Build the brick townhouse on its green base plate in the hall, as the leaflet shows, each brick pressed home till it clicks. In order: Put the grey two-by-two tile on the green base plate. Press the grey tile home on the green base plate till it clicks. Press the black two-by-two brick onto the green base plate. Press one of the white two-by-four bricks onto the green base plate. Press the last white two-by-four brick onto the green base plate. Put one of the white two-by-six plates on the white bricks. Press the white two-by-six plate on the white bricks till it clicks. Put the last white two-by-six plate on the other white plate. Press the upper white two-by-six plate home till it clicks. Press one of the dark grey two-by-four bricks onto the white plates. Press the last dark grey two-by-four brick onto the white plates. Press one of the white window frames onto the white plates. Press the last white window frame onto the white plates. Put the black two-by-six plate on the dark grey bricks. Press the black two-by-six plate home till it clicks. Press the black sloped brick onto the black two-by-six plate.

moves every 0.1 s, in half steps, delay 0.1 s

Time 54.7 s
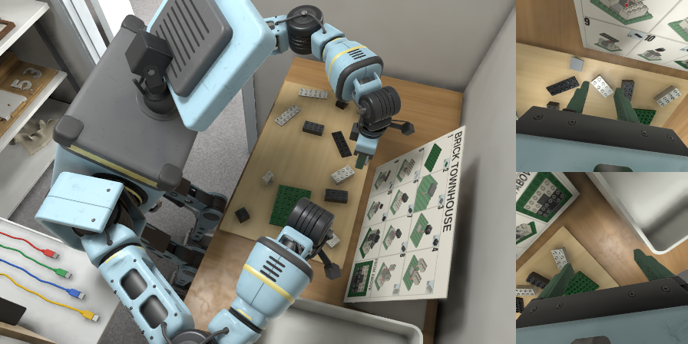C558 R516719323500600500429500429110e466678266 L561721395500600500464500407046e524668462

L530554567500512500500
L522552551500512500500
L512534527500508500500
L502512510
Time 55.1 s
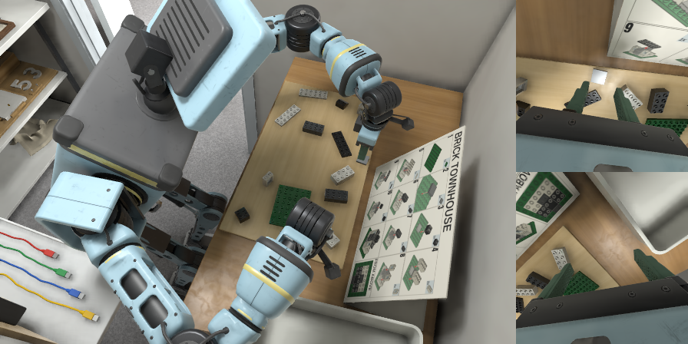C558 R516719323500600500429500429110e466678266 L567733409500600500456500410046e523674472

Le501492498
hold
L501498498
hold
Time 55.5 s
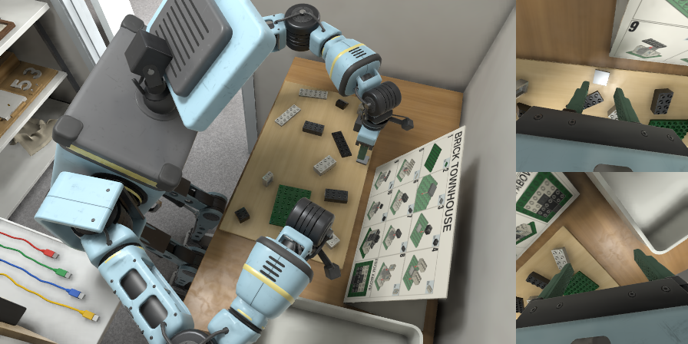C558 R516719323500600500429500429110e466678266 L568734411500600500455500411046e523674472

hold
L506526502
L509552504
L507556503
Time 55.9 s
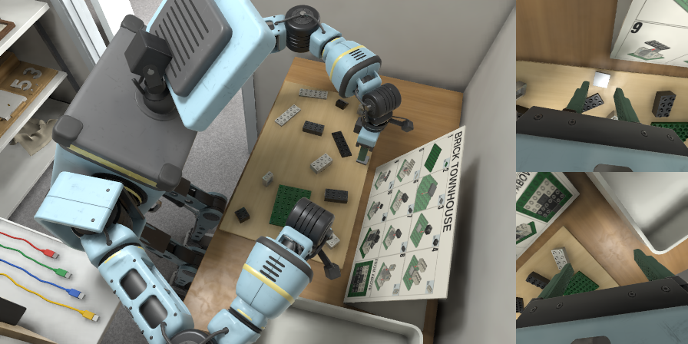C558 R516719323500600500429500429110e466678266 L569738411500600500455500411046e523675472

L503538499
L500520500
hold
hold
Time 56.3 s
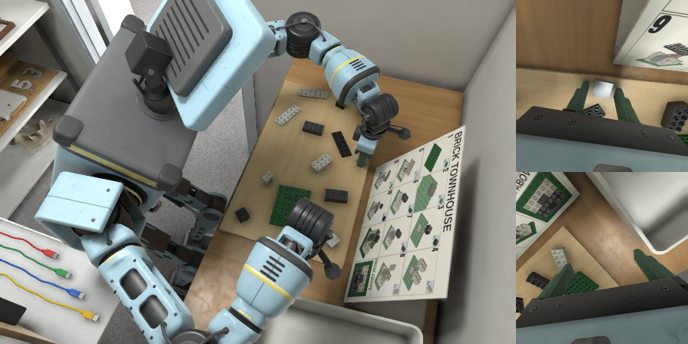C558 R516719323500600500429500429110e466678266 L569745411500600500455500411046e523679471

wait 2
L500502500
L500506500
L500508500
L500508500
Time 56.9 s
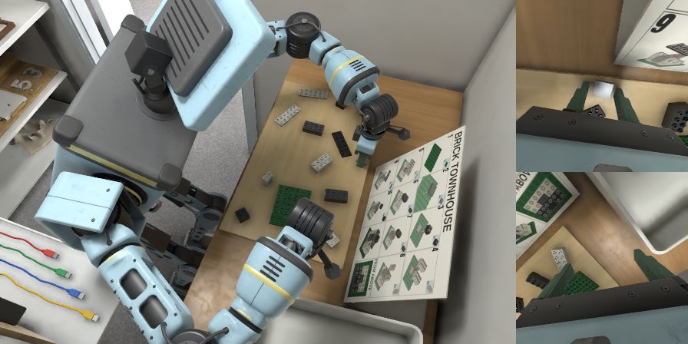C558 R516719323500600500429500429110e466678266 L569746411500600500455500411046e523680471

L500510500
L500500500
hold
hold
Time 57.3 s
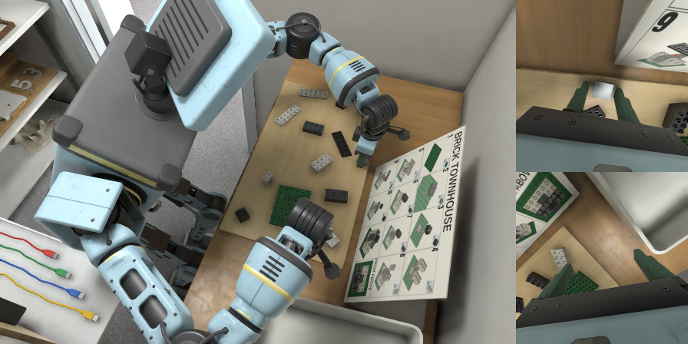C558 R516720323500600500429500429110e466678266 L569746411500600500455500411046e523680471

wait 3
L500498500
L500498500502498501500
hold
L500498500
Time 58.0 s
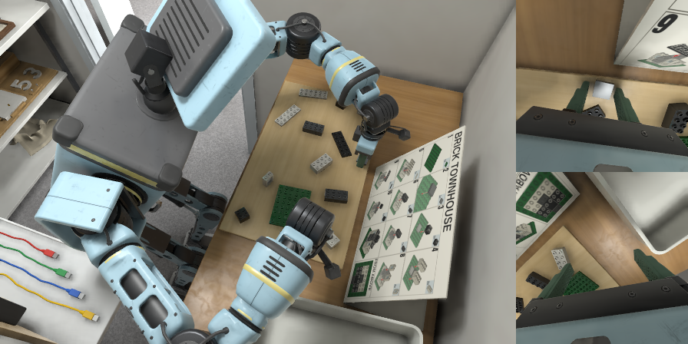C558 R516719323500600500429500429110e466678266 L569746411500600500455500410046e523680471

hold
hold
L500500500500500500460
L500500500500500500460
